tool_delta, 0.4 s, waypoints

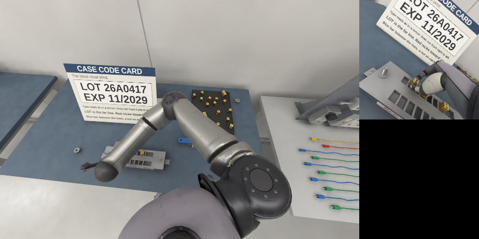R -270 593 184, -24 97 9, 12 -6 99, 2, tips 13 29 105, 13 50 106, 6 37 56, -8 35 49. Base. Head -25 59. Camera 645, 0 86 51, 100 0 0

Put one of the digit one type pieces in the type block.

R499500504500500500498t501508497i501492498m500500500r500500500 B500500500
